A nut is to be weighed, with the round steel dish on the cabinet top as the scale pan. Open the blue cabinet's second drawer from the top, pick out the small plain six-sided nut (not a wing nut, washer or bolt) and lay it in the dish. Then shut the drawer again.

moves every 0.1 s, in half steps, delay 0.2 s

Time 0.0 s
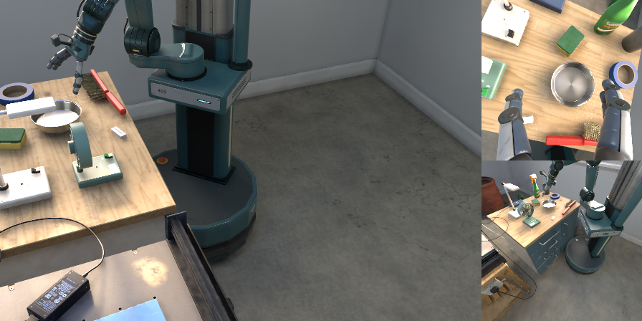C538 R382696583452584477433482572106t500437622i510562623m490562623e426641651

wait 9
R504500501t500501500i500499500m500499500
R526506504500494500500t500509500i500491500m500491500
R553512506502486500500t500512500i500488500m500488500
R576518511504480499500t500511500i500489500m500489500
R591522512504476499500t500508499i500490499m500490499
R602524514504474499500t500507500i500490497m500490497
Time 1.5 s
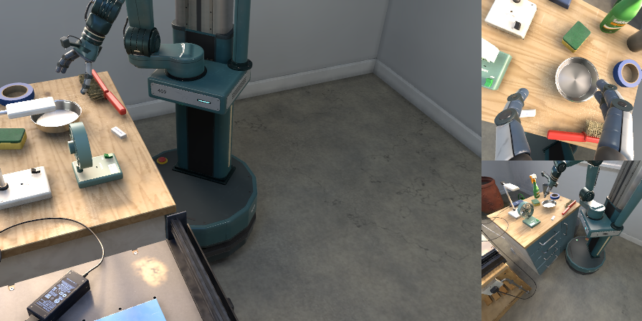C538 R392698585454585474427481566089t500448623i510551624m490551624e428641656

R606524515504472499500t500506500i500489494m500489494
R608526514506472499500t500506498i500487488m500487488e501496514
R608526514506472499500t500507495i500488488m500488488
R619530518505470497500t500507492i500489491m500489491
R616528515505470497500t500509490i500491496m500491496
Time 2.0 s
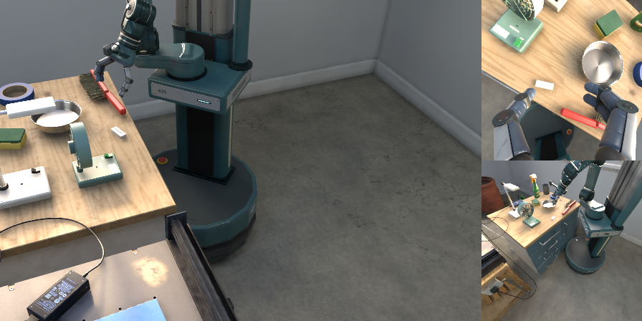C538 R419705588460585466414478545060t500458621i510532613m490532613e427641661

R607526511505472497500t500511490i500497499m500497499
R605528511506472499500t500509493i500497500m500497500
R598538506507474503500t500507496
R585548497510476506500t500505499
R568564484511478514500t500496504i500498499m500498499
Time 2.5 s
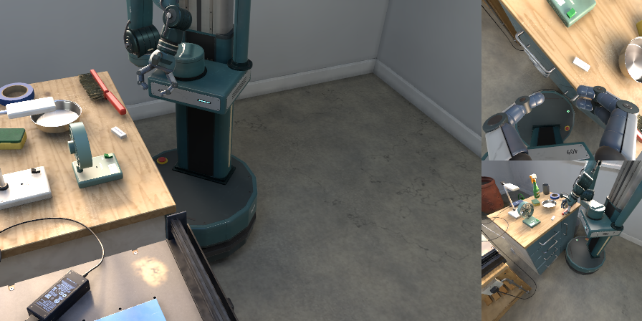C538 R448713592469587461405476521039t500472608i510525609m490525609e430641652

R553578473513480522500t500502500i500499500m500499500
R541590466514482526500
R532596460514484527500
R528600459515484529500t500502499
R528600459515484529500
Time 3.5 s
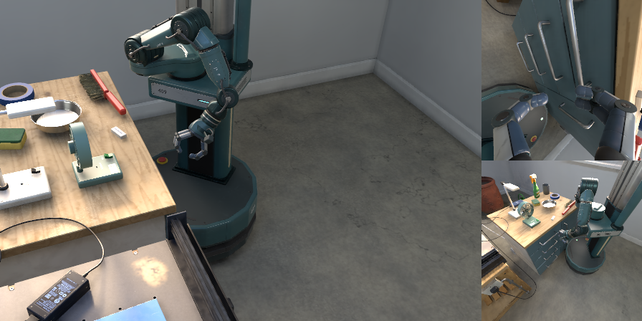C538 R466761573440574470427434483034t500475608i510523609m490523609e473671610

R475592452505490513500
R473584455505492511500
R477572462504494509500
R484550473501496506500
R488530484501496504500
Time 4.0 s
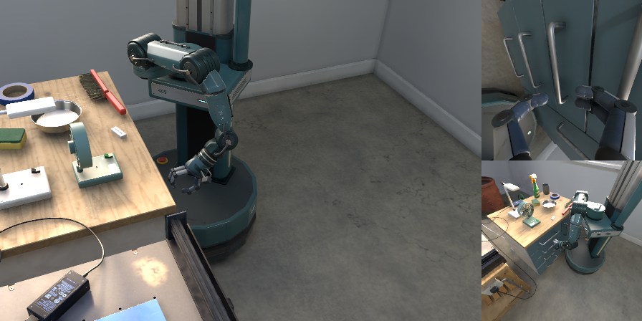C538 R460784561433568470437427474034t500475608i510523609m490523609e478695596

R494512493
R498502498
hold
hold
hold
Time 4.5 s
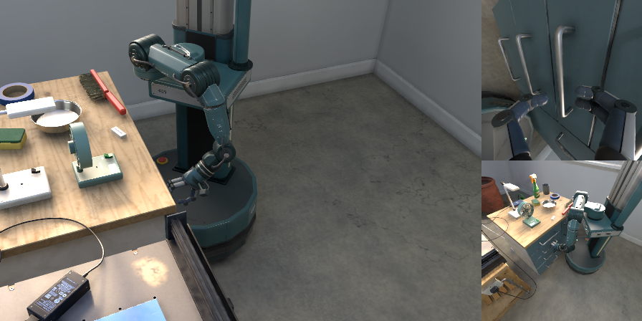C538 R459788559432567470439426472034t500475608i510523609m490523609e478699594

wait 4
R488508501t500505500i500495500m500495500
R475520499
R467530497i500495500m500495500
R462534496t500503500i500495500m500495500
R464530494i500495500m500495500
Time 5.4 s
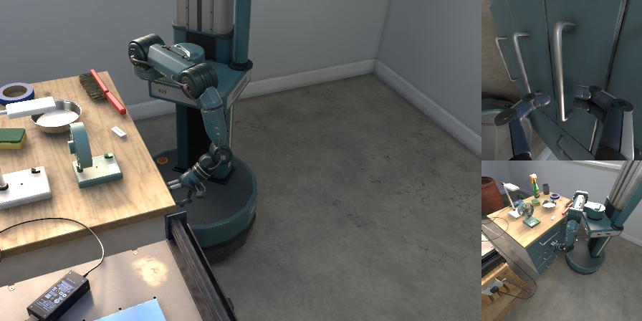C538 R454792558432567470439426472025t500479608i510519609m490519609e476702593

R470526495t500502500i500495500m500495500
R480518494t500503500i500495500m500495500
R489510496t500504500i500495500m500495500
R496502499t500504500i500495500m500495500
Rt500504500i500495500m500495500
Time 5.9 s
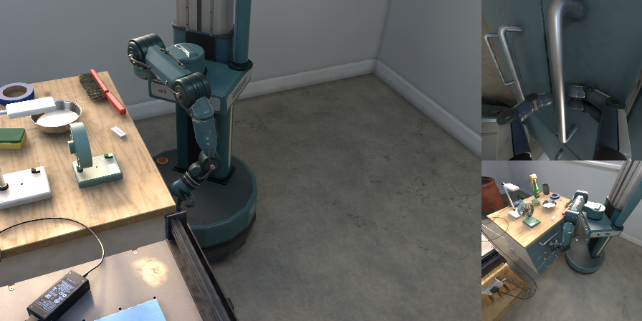C538 R448799557432567470439426472015t500483608i510512609m490512609e472707591

Rt500504500i500495500m500495500
Rt500504500i500495500m500495500
Rt500505500i500495500m500495500
R508500506t500505500i500500499m500500499
R521500512t500502498i500498498m500498498
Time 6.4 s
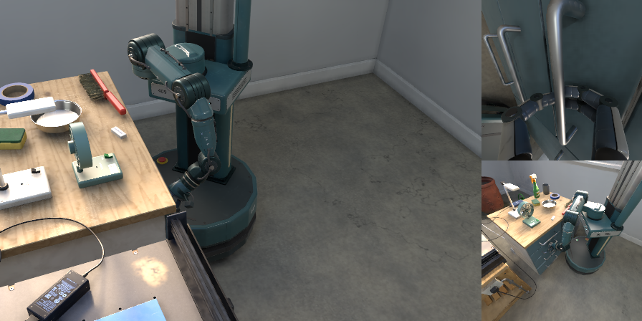C538 R448799557432567470439426473003t500489609i510506610m490506610e471707591

R544498521t500505495i500494495m500494495
R564498529t500507493i500490493m500490493
R580496535
R589496541t500508495i500491495m500491495
R594496544i500493497m500493497
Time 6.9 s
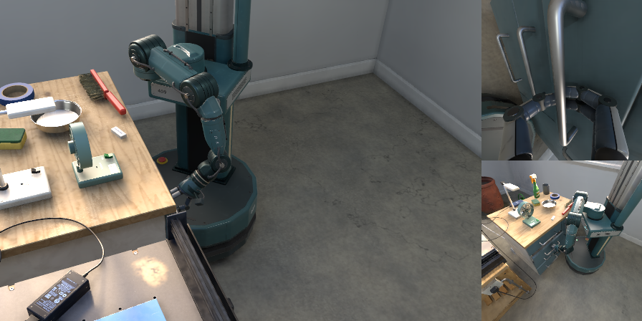C538 R459799562432567470439426473000t500491607i510504608m490504608e480708594

R596496544
R596496544t500507495i500495498m500495498
R596496544t500508495
R596496544
R594494544t500508495
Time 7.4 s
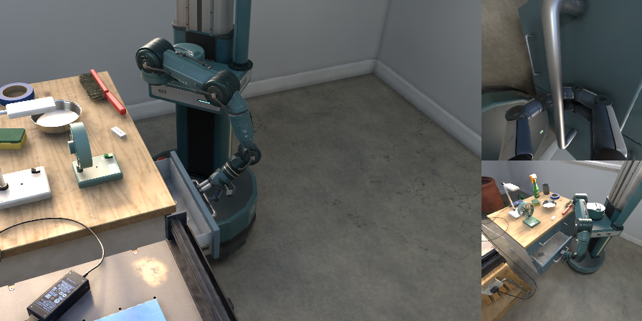C538 R484799573432567469439425473000t500494607i510500607m490500607e497711602

R594494542
R594496542
R592496543t500508494
R587496540
R573496535
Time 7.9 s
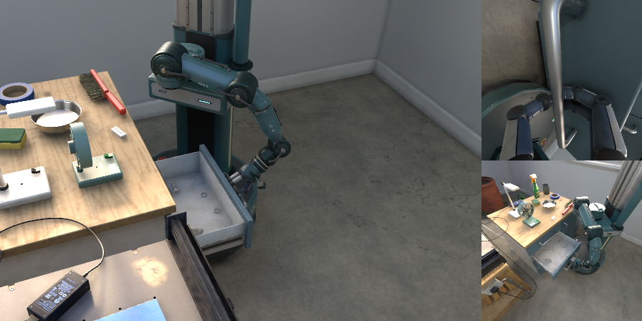C538 R508799584432567469439425473000t500494607i510500607m490500607e512716609

R560496529
R542496521
R525496513
R510496506t500507495
hold
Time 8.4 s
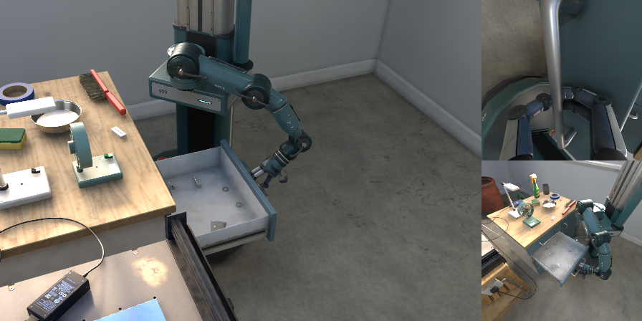C538 R522799590432567469439425473000t500495607i510499607m490499607e521719613

hold
R502496502i500497498m500497498
Rt500500498i500503500m500503500
R503496503t500491501i500514502m500514502
Rt500486502i500515501m500515501
Rt500486501i500516502m500516502
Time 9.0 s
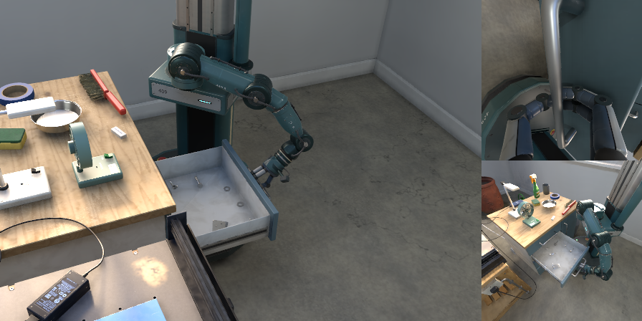C538 R523799590432567469439425473000t500493608i510503608m490503608e522719613

R500496500t500490500i500510501m500510501
R507486503t500496500
R513474505502502498500t500500499i500504500m500504500e498490500
R519456504502502491500i500502500
R520440498500502484500m500501500
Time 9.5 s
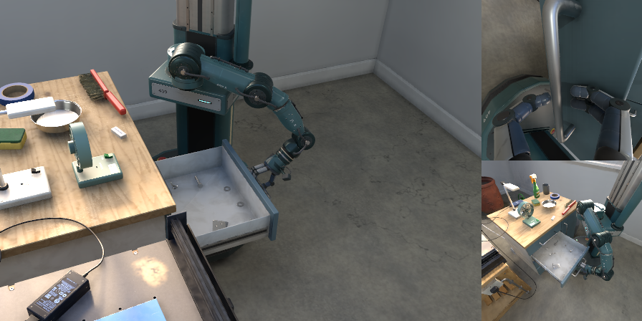C538 R525796591433567470438426473025t500479609i510518609m490518609e522718614

R516424488502502475500
R509416477504502470500
R494422464505504468500
R479436453503504469500
R460458439504502472500
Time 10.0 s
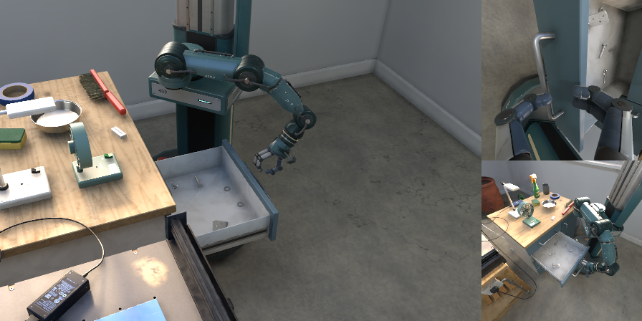C538 R529777587450582473422443472025t500480608i510519609m490519609e510698611

R447478428503502477500
R436492418503502479500
R430500416503502479500
R427502414503502479500
R427500414501502479500e427496465
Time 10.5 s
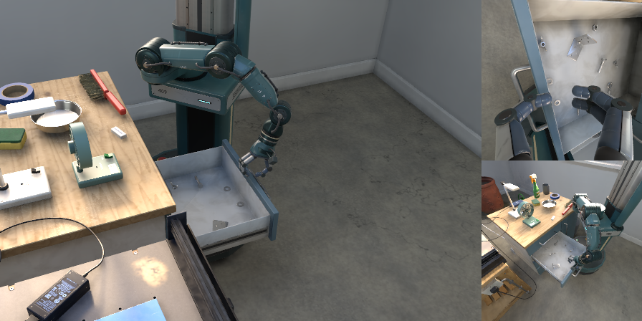C538 R515772567469592477411463472025t500480608i510519609m490519609e490687602

R427500414501502477500
R430504417501502477500
R433518423501502479500
R437534428501502479500
R443554439501502479500
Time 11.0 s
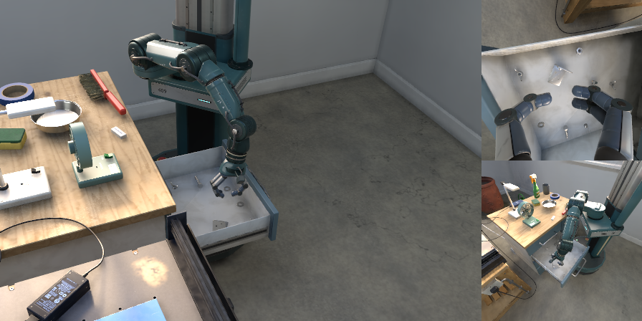C538 R497774544487597480405482473025t500480608i510519609m490519609e472687592

R450568450501502479500
R458572460502502481500
R466566467500502484500
R476548477499502488500
R485530487500500492500
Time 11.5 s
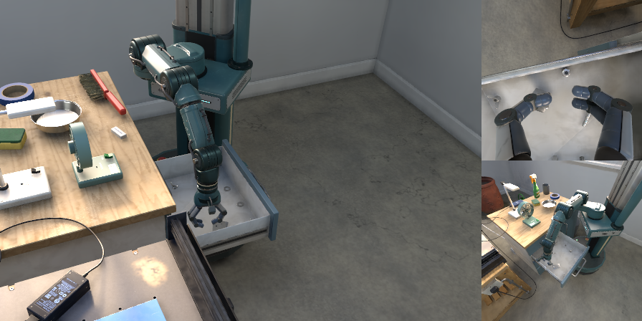C538 R485792531504598483403500475025t500480608i510519609m490519609e462699581

R493512495
hold
hold
R498498502
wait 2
R502514502500506498500
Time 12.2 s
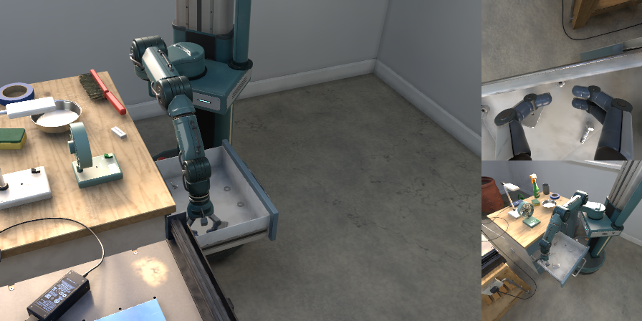C538 R483796529508598483403503475025t500480608i510519609m490519609e460703579

R506532501500510498500
R506542501500512498500
R506540499500510498500
R504534499500506498500
R502524500e502528500
